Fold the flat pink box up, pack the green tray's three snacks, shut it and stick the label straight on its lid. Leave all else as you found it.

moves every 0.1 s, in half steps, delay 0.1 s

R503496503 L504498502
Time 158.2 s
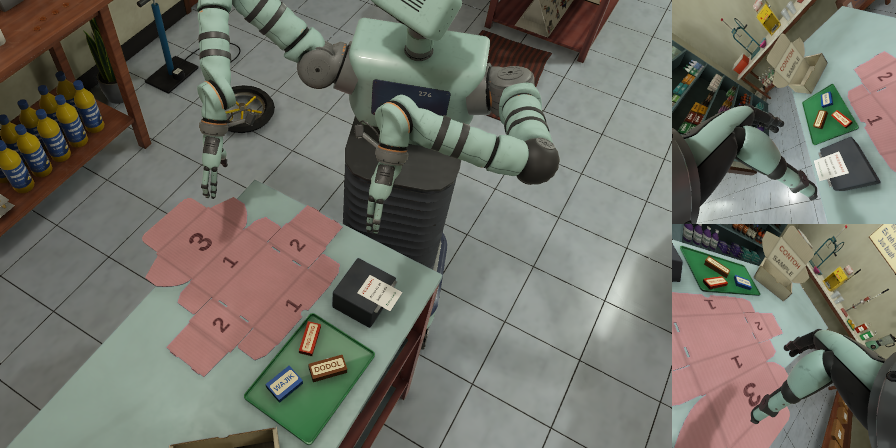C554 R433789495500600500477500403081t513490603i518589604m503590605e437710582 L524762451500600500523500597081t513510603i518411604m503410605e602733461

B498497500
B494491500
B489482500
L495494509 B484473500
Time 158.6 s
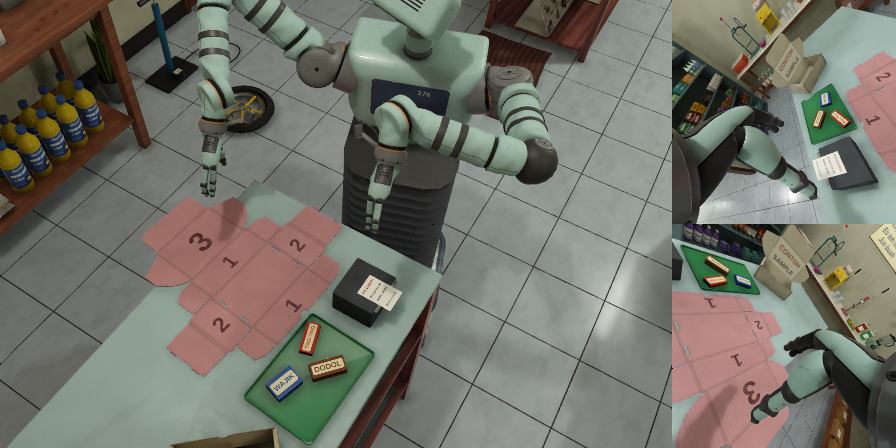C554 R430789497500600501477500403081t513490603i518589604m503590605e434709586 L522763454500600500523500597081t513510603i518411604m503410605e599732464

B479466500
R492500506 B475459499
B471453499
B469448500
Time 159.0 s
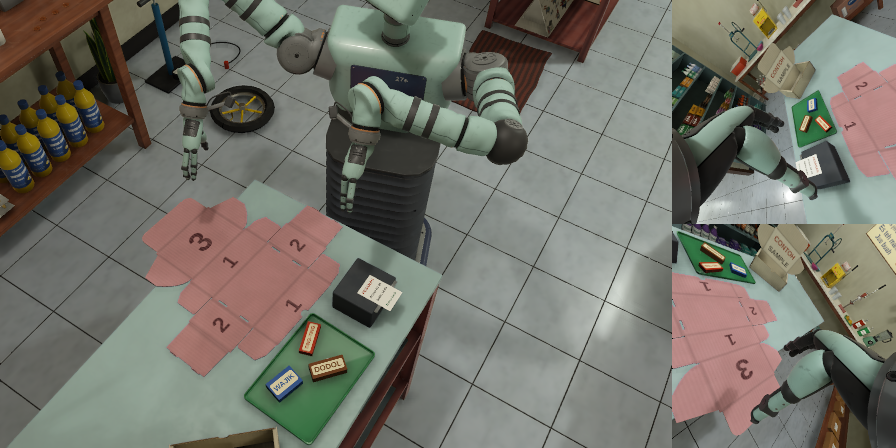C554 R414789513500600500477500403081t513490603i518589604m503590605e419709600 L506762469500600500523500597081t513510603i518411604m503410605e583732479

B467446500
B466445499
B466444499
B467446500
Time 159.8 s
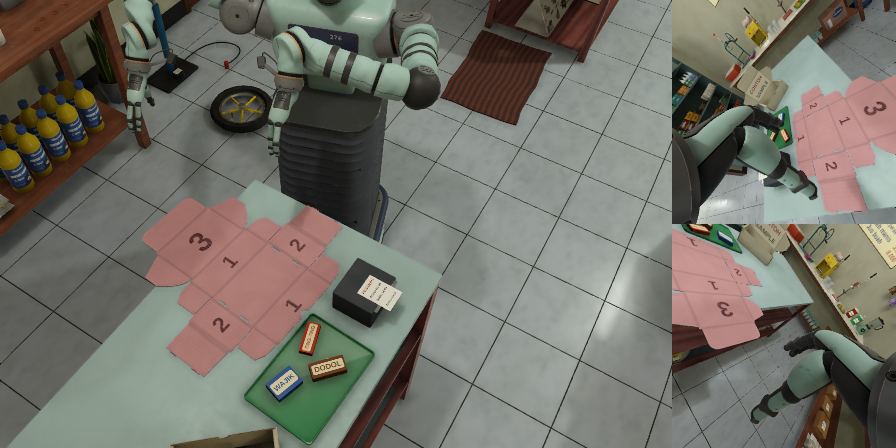C554 R375790551500600500477500403081t513490603i518589604m503590605e381710638 L467762507501600500523500597081t513510603i518411604m503410605e546733516

B484474499
B489482500
B494491500
hold
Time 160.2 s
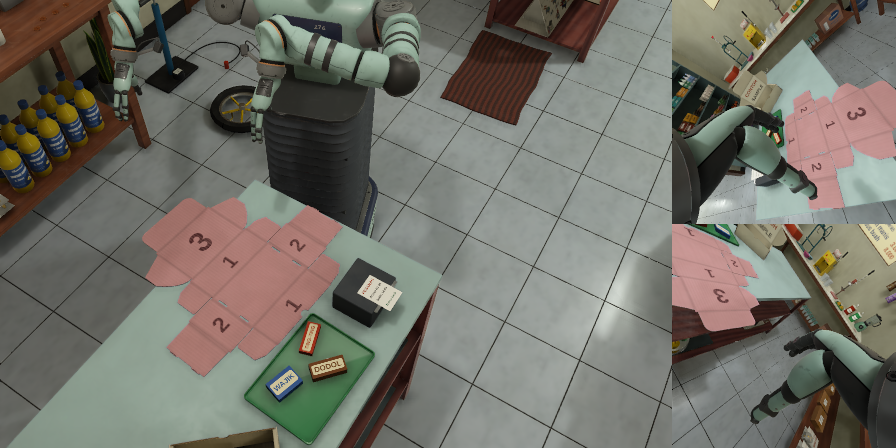C554 R368789558500600500477500403081t513490603i518589604m503590605e374710645 L460762515501600500523500597081t513510603i518411604m503410605e539733523

hold
hold
hold
hold
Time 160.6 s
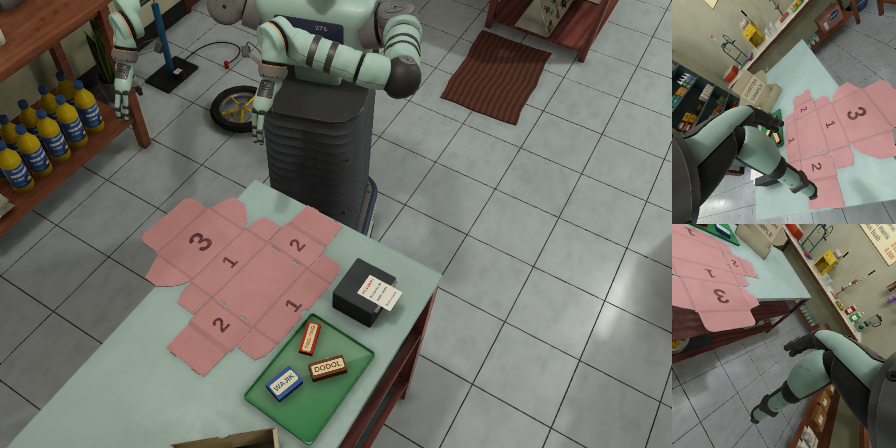C554 R369789557500600500477500403081t513490603i518589604m503590605e374710645 L461762514500600500524500597081t513510603i518411604m503410605e538733523

hold
hold
hold
hold
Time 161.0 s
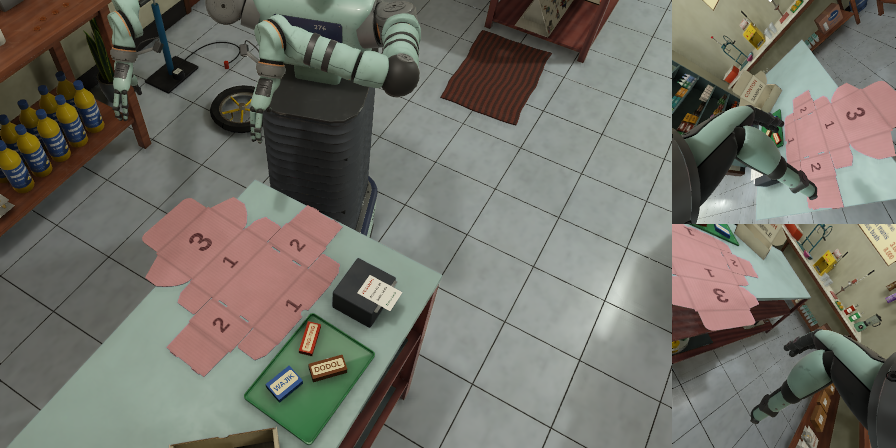C554 R369789558500600500477500403081t513490603i518589604m503590605e374710645 L460762514500600500524500597081t513510603i518411604m503410605e538733523

hold
Lt506497501i500497499m500499500
Lt531478501i501492497m500492499
Lt549452489i503479488m500478494
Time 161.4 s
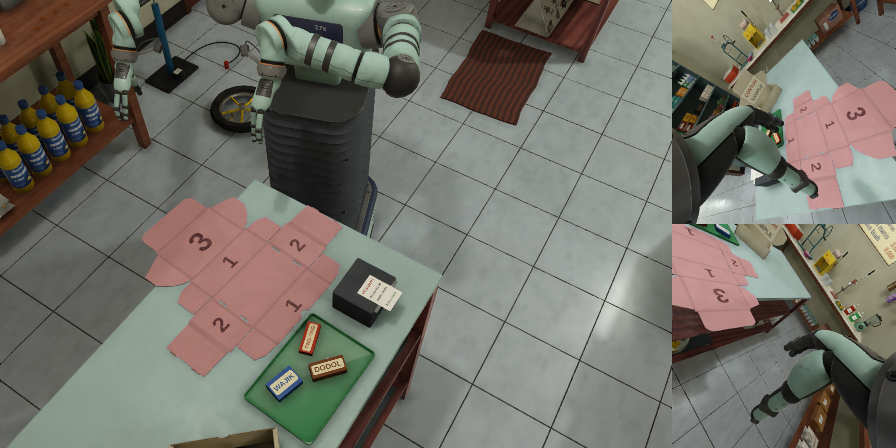C554 R369789558500600500477500403081t513490603i518589604m503590605e374710645 L460762514500600500523500597081t522506605i518408603m503408605e538733523

Lt543430472i504473481m500472489
Lt510424460i504477481m500475486
Lt489445468i502486486m500482486
Lt482471483i501497497m500492493
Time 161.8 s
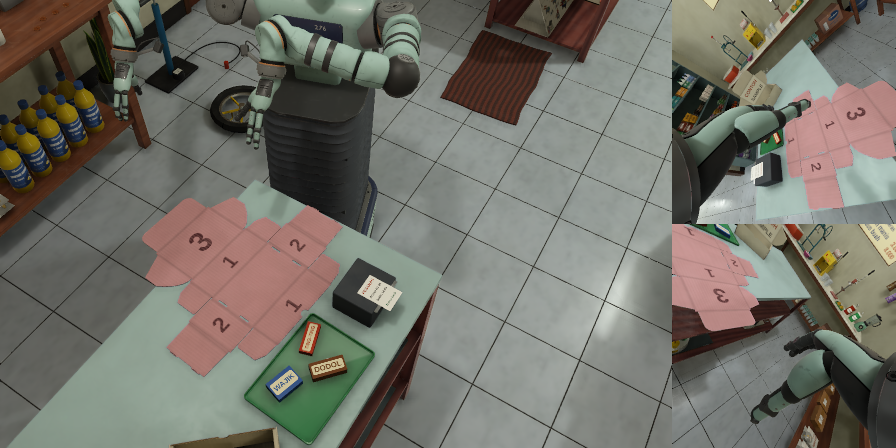C554 R369789558500600500477500403081t513490603i518589604m503590605e374710645 L460762514500600500523500597030t557421566i522382584m503375590e538733523

Lt490491495i499501501m500499499
Lt494504504i494521516m500519512
Lt493517509i492549523m500563512
Lt485529509i494567517m501580486
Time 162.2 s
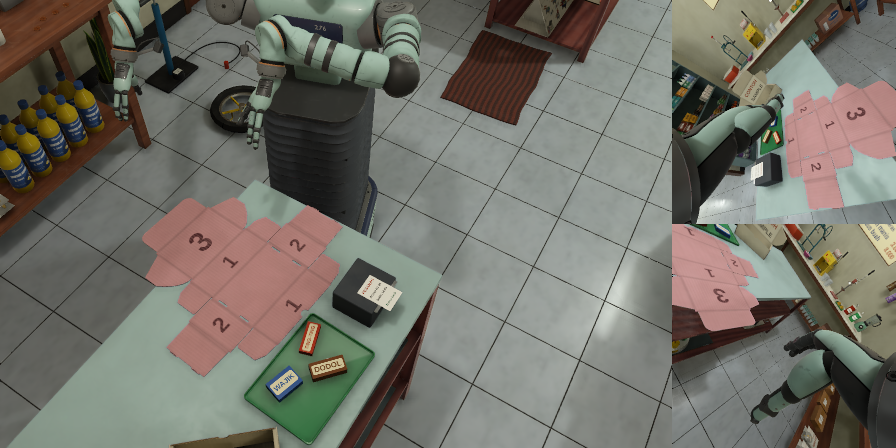C554 R369789558500600500477500403081t513490603i518589604m503590605e374710645 L460762514500600500523500597009t547421570i517401600m503398602e538733523

Lt475537501i498555506m502565464
Lt476532495i500532498
Lt483520495i501517496
Lt492509497i500506499m500502494
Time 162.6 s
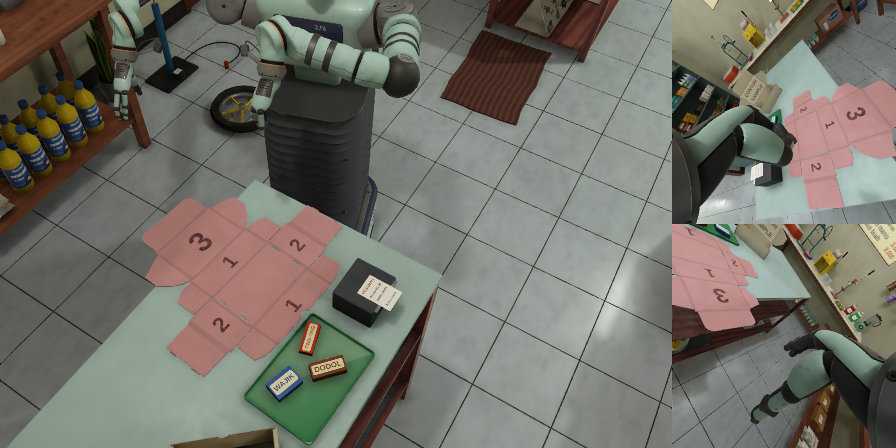C554 R369789558500600500477500403081t513490603i518589604m503590605e374710645 L460762514500600500524500597000t522459570i514456605m505463567e538733523

Lt496504498i500503499m500501495
Rt506503501i500503499m500501500 Li500501500
Rt531522501i501508497m500508499
Rt549548489i503521488m500519496
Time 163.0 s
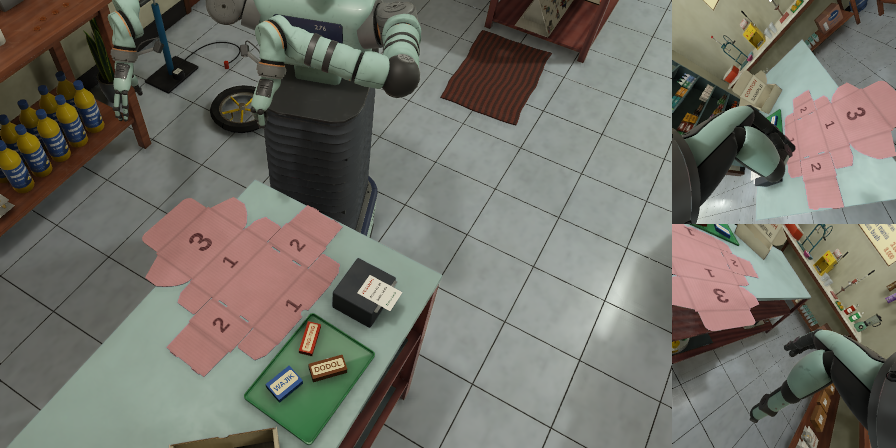C554 R369789558500600500477500403081t531500605i518594602m503594605e374710645 L460762514500600500523500597000t518462568i514459605m505464562e538733523

Rt543570472i504527481m500530487
Rt510576460i504523481m500529483
Rt487556468i502514486m500516489
Rt484528484i501503497m500508493
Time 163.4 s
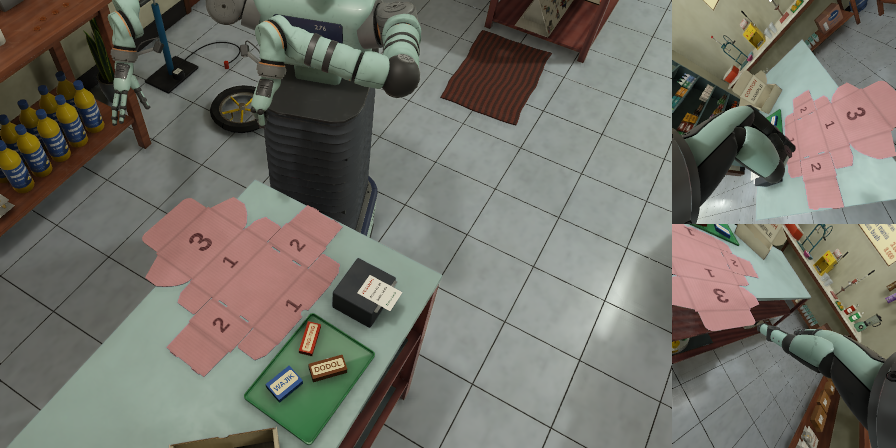C554 R369789558500600500477500403033t561575569i522618585m503624590e374710645 L460762514500600500523500597000t518462568i515460605m505464562e538733523

Ri499499501m500502498
Rt496494505i494479516m500480512
Rt492482510i492451523m500440514
Rt483470509i494433517m501417487
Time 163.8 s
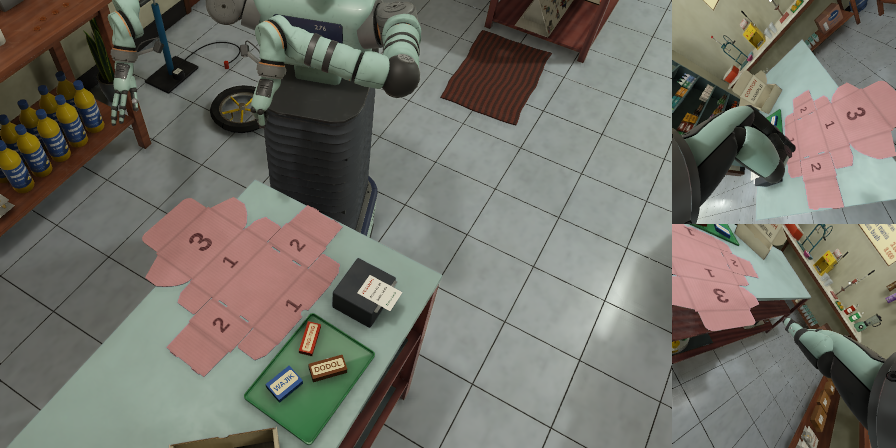C554 R369789558500600500477500403010t548578571i517599600m503602602e374710645 L460762514500600500524500597000t518462568i515460605m505464562e538733523

Rt473463499i497445506m502435462
Rt476470494i500468498m502468463
Rt484480496m501493482
Rt492491496m500498494
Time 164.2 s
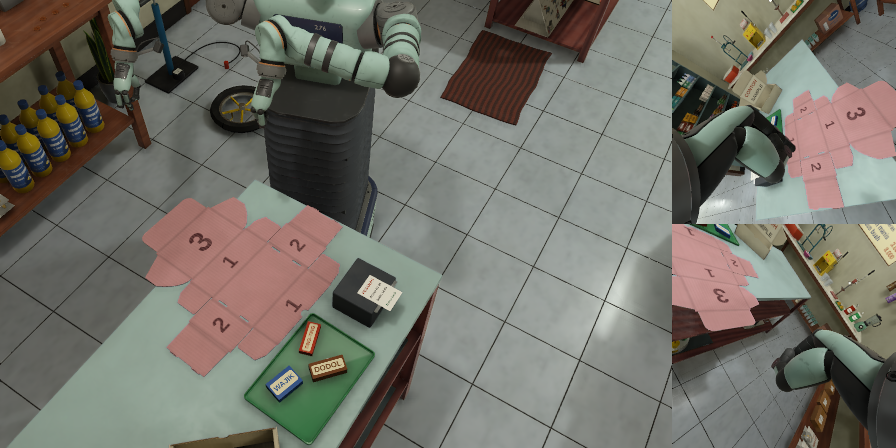C554 R369789558500600500477500403000t521540570i514544605m505537566e374710645 L460762514500600500523500597000t518462568i515460605m505464562e538733523

Rt496496498i500498500m500500496
R507510477498498501500t498498498i500498500m500500497 L515518493498502501500
R513532440497494500500i500497499 L535552477497506503500
R518546414496492501500 L545574463496508501500
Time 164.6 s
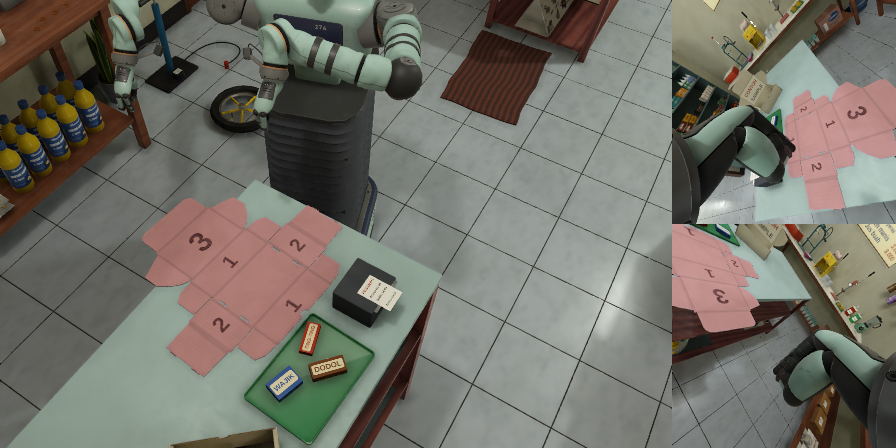C554 R370793552500600500479500402000t518538568i514542605m505537563e368716640 L463768512499600499525501597000t518462568i515460605m505464562e543738522

R517548407494492502500 L547580459496508501500e556592490
R514548409493492501500 L548578464497508503500
R518546411493492501500 L549578468496508501500
R521546411494492502500i500501501e490624415 L550578467496508501500
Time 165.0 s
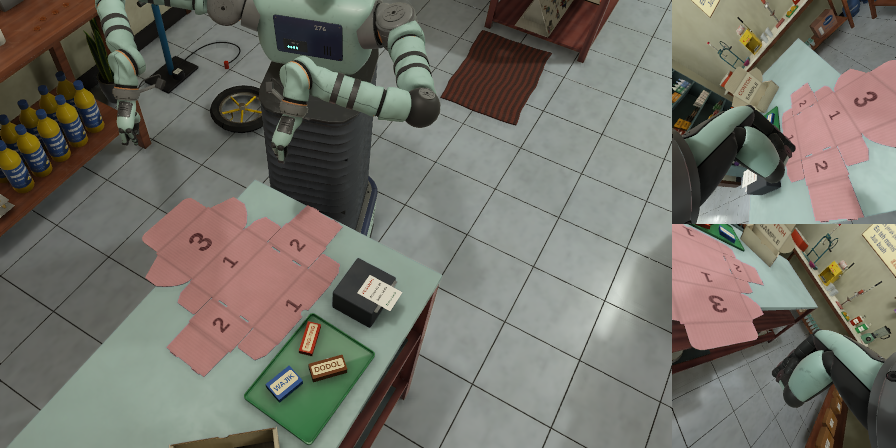C554 R373805531500600496485496401000t518537567i515538604m505537563e354753626 L473786503498600496532504595000t518462568i515460605m505464562e555757521

R522548410494492502500e506602415 L551578464494510502500
R522548410494492502500 L549576463494510502500
R521548411494492502500i500501500 L548576464497508503500
R519548410494490502500 L546578465497508503500
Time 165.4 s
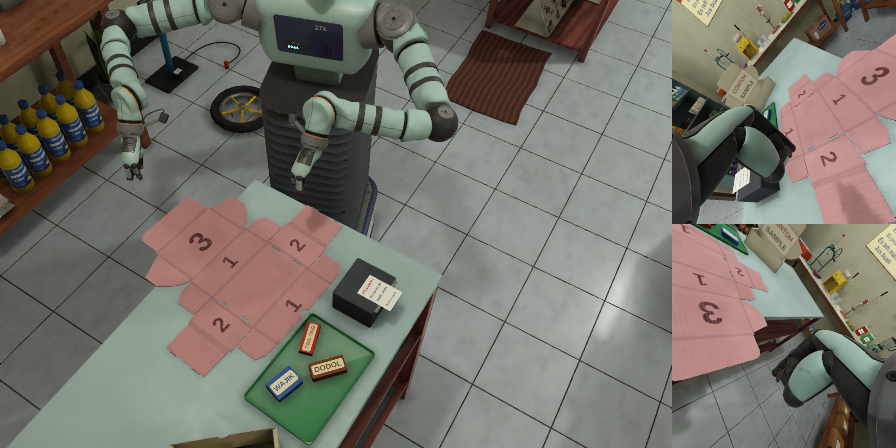C554 R377816511500600493491493401000t518537567i515539604m505537563e357772608 L484804494496600493538508592000t518462568i515460605m505464562e569773527

R518548408493490501500 L546578465494508502500
R519546410491492502500i500499500 L548578467494508502500
R519546410493492503500 L549578465496508501500
R519546410494492502500i500499500 L548576464497508503500
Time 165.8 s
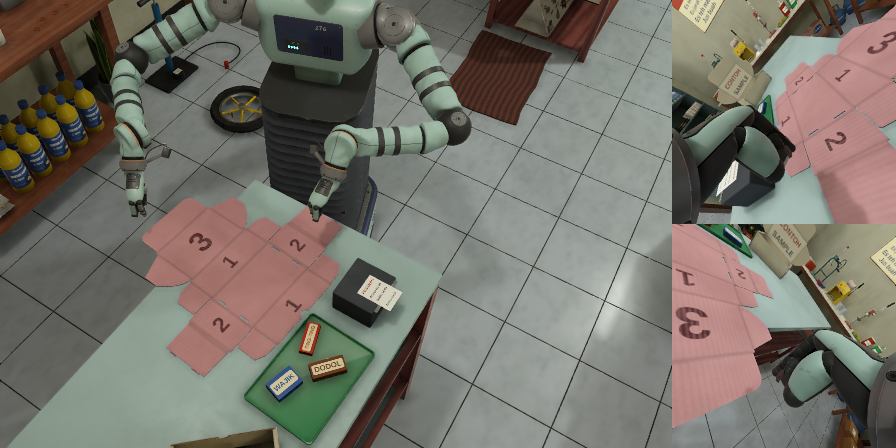C554 R381827490501599489498489401000t518537567i515539604m505537563e367783591 L494822486495599490544511589000t518462568i515460605m505464562e578782534

R518548411494492502500i500501500 L548576464495508504500
R512534436494494502500 L534554475
R506512472 L515522490498502501500
hold
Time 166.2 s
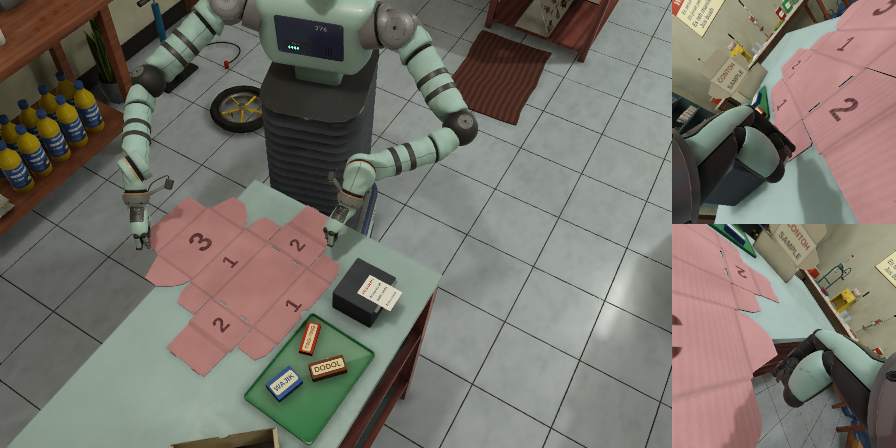C554 R383835476500599487502487401000t518537567i515538604m505537563e377787579 L501835480493599488548514587000t518462568i515460605m505464562e582786538

R500494503i500501501
hold
hold
Ri499501500
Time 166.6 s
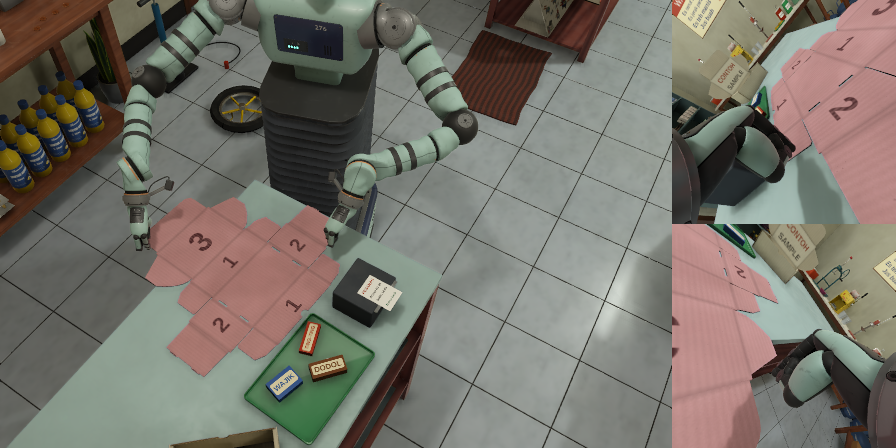C554 R383835476500599486502486401000t518537567i515539604m505537563e377787578 L501834480493599488547514587000t518462568i515460605m505464562e582786538

R501494502 L500494503
hold
Ri500499500
hold
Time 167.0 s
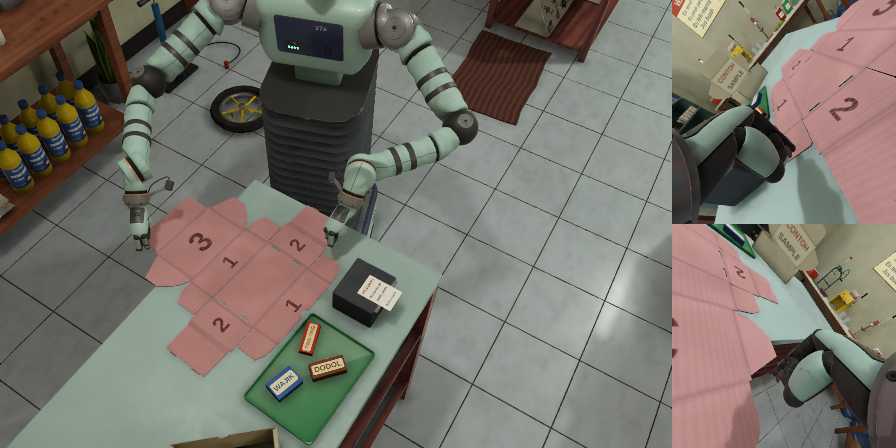C554 R383835476500599486502486401000t518537567i515540604m505537563e377787578 L501834480493599488547514587000t518462568i515460605m505464562e582786538

Ri500500501
R501500502 L501504502
R500524503 L500526500499500498500
R498544504 L497544500
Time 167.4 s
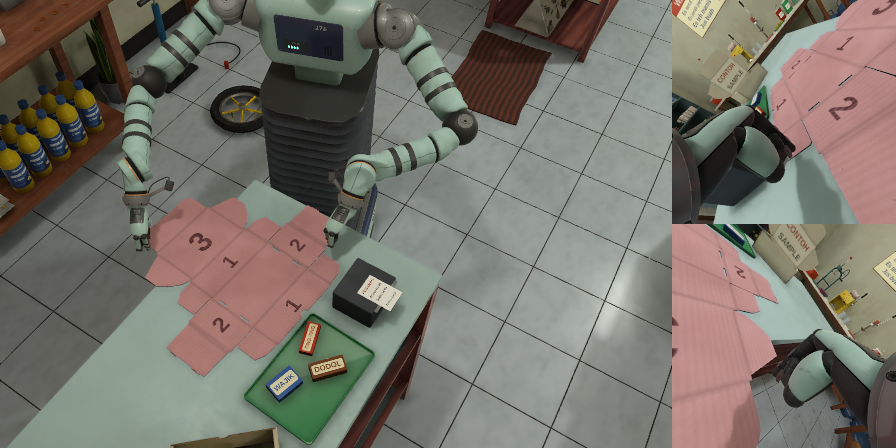C554 R383837476500599486502486401000t518537567i515539604m505537563e378788578 L501837480494599488547514587000t518462568i515460605m505464562e582787538

R500536503 L498536501
R501518502 L500518503
R503510503 L500512503
R501508504 L501510502
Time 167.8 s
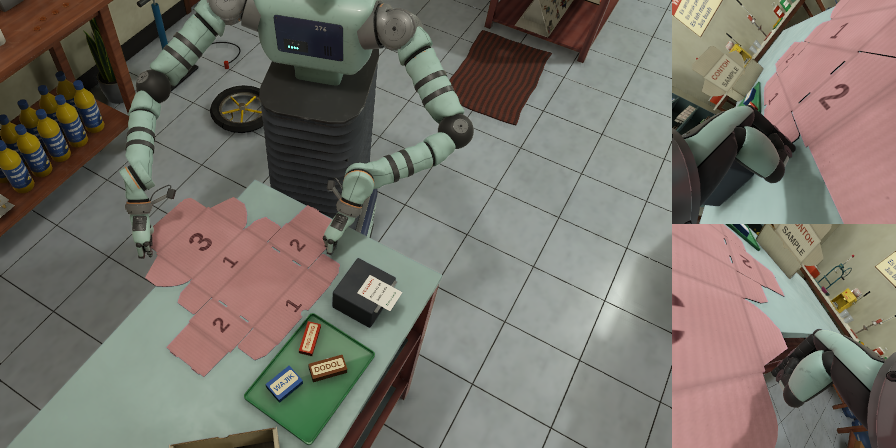C554 R383844476500599486502486401000t518537567i515539604m505537563e380790578 L501843480494599488547514587000t518462568i515460605m505464562e580791539

R500504503
hold
L501504502500500500500
hold
hold
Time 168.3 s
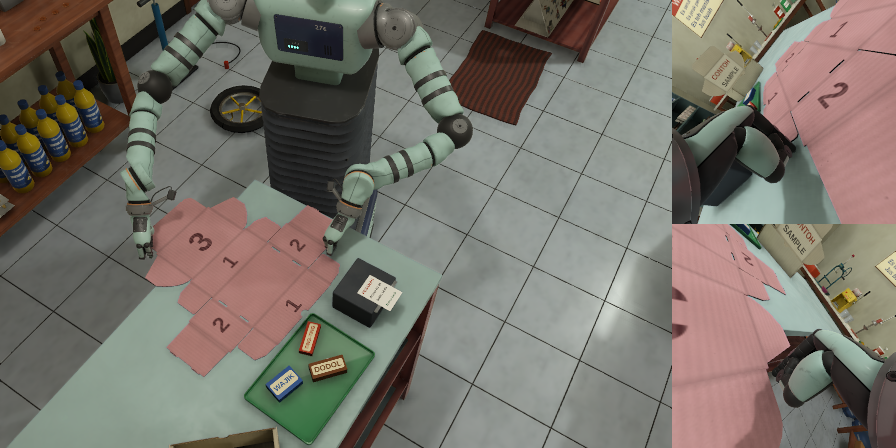C554 R383845476500599486502486401000t518537567i515539604m505537563e381791577 L501843480493599487547514587000t518463568i515460604m505464562e580791540

R512494506 L490502500
R522492508 L482500499i500499500
R515494506 L484500500
R505496509 L493500503i499498501
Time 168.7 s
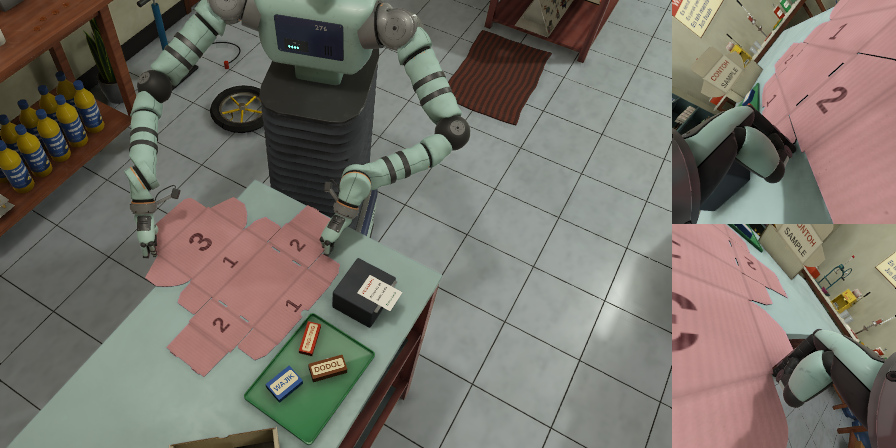C554 R386844477500599486502486401000t518537567i515539604m505537563e380791579 L498843479494599487547514587000t518463567i515462604m505464562e578792539

R495496532 L491498515
R488498556 L488500530e498504501
R496496562 L496500542i499498501
R507496559 L507500551
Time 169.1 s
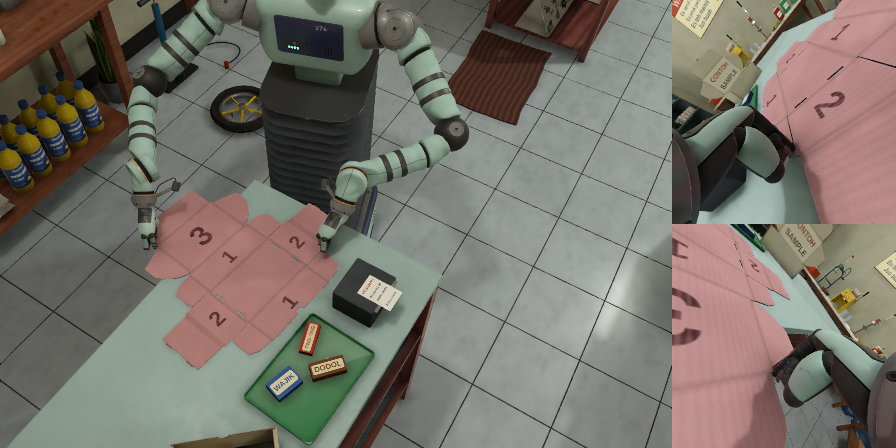C554 R384844487500599486502486401000t518537567i515539604m505537563e373792588 L496843484494599487547514587000t518463567i514457605m505464562e579793539

R516498549500498500500 L517500559
R522498536 L520500563i500501500
R519496520 L517500571
R513496507 L510500579i500501500
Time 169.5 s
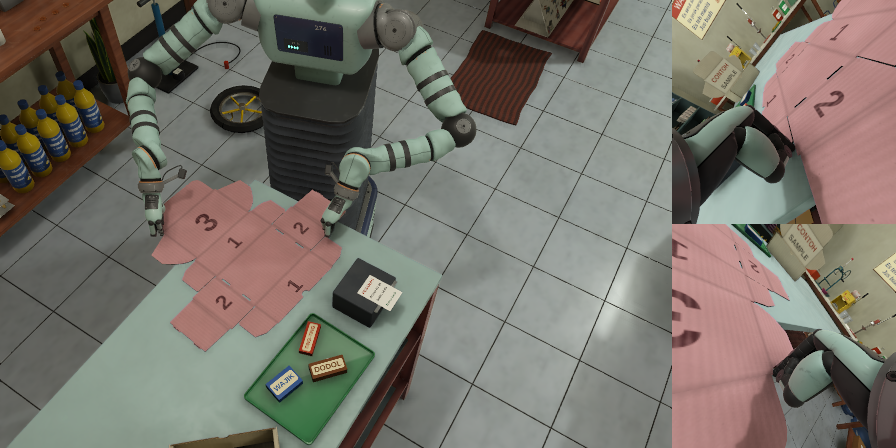C554 R388844495500599486503486401000t518537567i515539604m505537563e370794595 L500843498493599487547515587000t518463567i514458605m505464562e585795546

R511498494 L503500583i500502499
R510498487 L496500583i500503499e507520525
R509496482 L491502584e500526523
R511496478 L487502585i500499500e493534526
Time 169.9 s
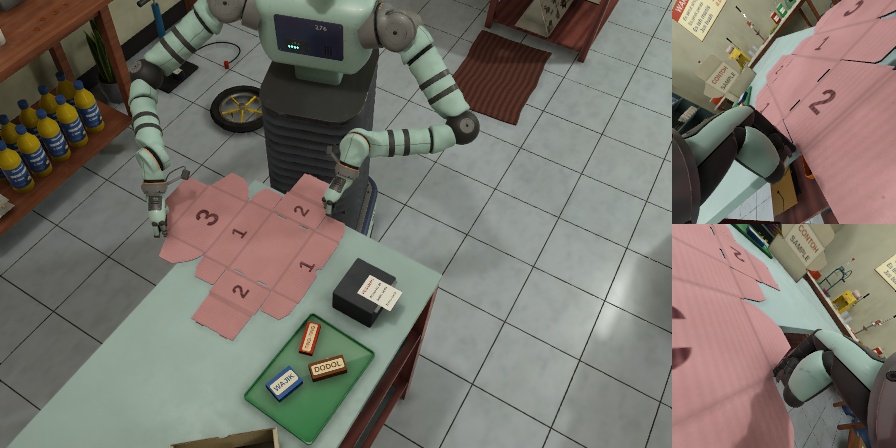C554 R390844492500599486503486401000t518537567i515539604m505537563e372794592 L499844516494599487547515587000t518463567i515461604m505464562e588800552

R512498477 L481500582e485540525
R514496476 L477500580
R518496475 L475500577
R520496476 L474498570i500499500
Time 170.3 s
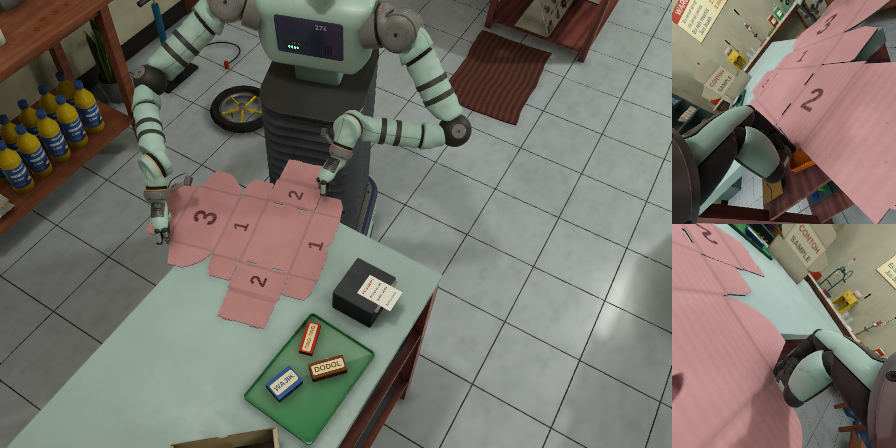C554 R393844486500599486503486401000t518537567i515539604m505537563e376795587 L494844533494599487547514587000t518463567i515462604m505464562e583810559

R513498487 L484498544
R505496496 L497496515i500499500
R496488495 L505490506i500499500
R492478493 L511480504i499498501
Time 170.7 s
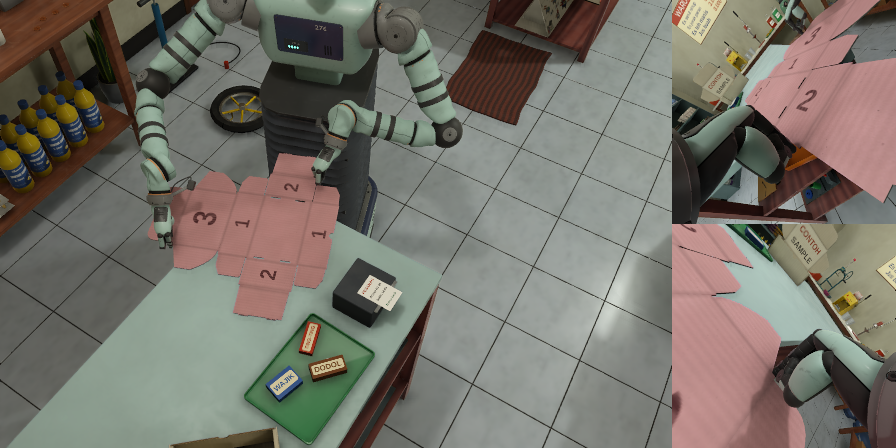C554 R394843483500599486503486401000t518537567i515539604m505537563e377794584 L492843539494599487547514587000t518463567i515462604m505464562e581814562

R497458505 L502464480e497482474
R503442516 L492454455i500499501
R503460513 L492466465i500499500
Li500499500
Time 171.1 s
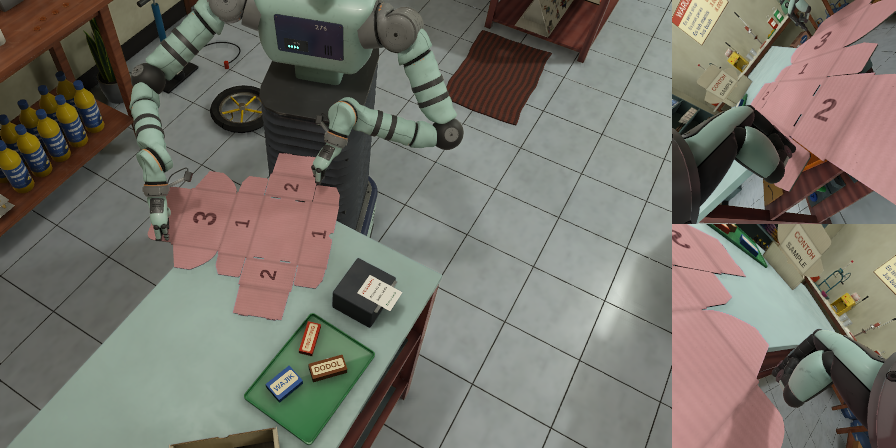C554 R394835485500599486503486401000t518537567i515539604m505537563e374791586 L492836533494599488548514587000t518463567i515461604m505464562e579811556

L500496500
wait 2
L501498502
R500496503
L503498503
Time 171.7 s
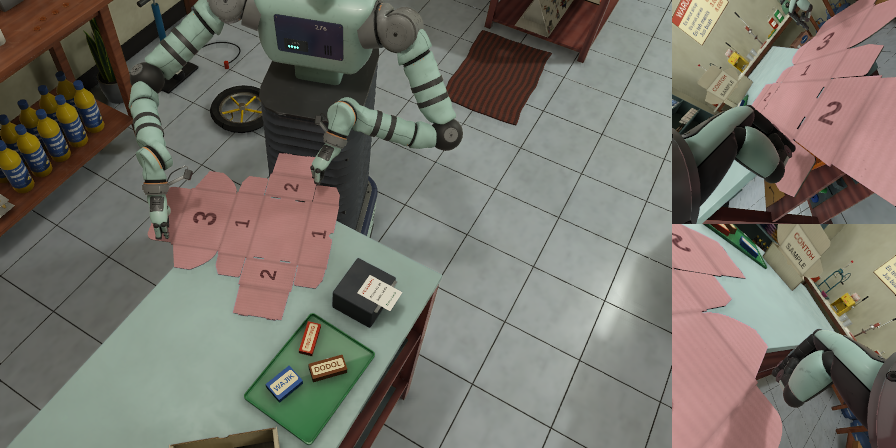C554 R394835485500599486503486401000t518537567i515539604m505537563e374791586 L492836533494599487547514587000t518463567i515460604m505464562e579811556

hold
L501498502
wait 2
R527496537 L495496455
R554496572 L488496409
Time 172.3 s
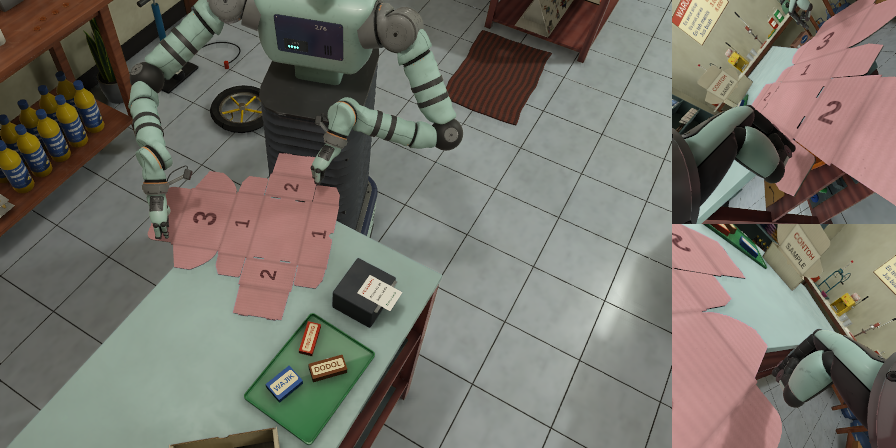C554 R394835486500599486503486401000t518537567i515539604m505537563e373791588 L492836531494599488548514587000t518463567i515460604m505464562e579809554

R561498585 L487496398e488460448
R561498585 L485494396e485460450
R561498585 L486494393e480466457
R562498583 L487494395e476468460
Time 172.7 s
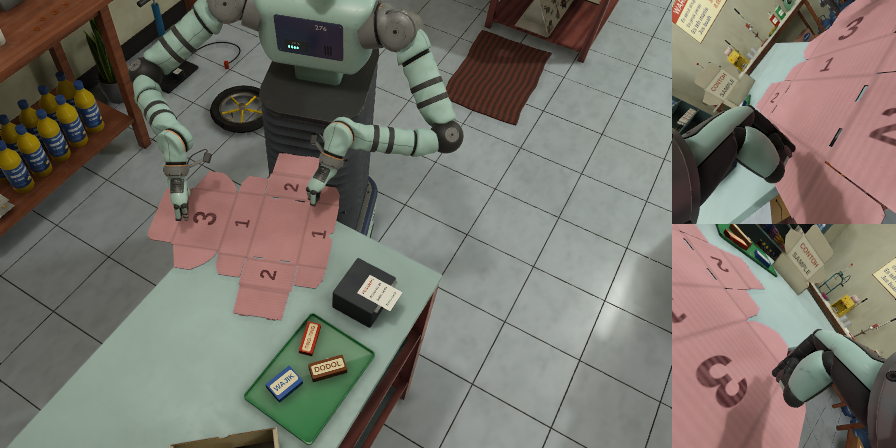C554 R407834504500599485503485401000t518537567i515539604m505537563e370796599 L488836508494599488547514587000t518463567i515460604m505464562e576801544

R562498583 L485494396
R562498586e501518533 L485492396
R561498585 L487494395
R561498585 L487494395
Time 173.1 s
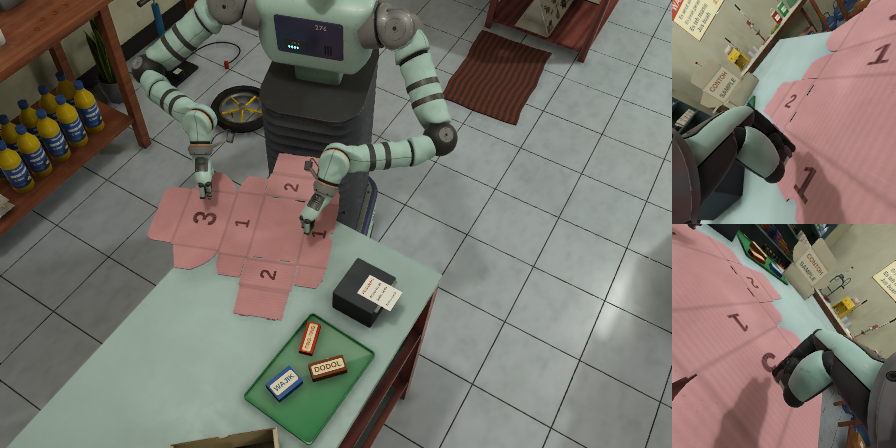C554 R421835522500599485503485401000t518537567i515539604m505537563e370801608 L485836485494599488547513587000t518463567i515460604m505464562e568795536

R562498583 L485494396
R559498579 L485494396
R536498551 L487494395
L488494402
